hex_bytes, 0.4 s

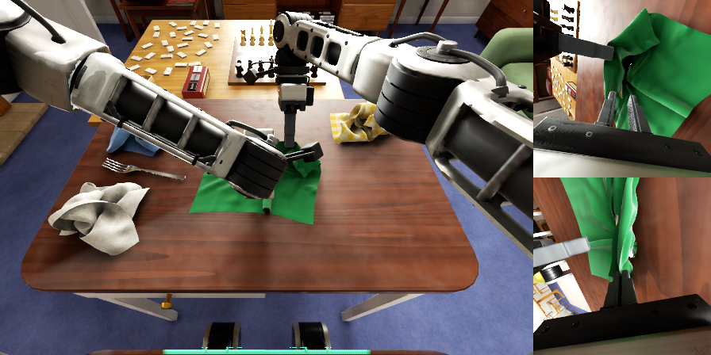R 50 391 380, 0 87 -50, 0 50 87, 2. L -12 388 319, 0 75 67, 1 67 -75, 21. Base. Head 0 54. Camera 1260, 0 81 58, 100 0 0

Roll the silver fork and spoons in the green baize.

7F67F58087E28017FDF597A88077D47967FD800CE9800800800800800
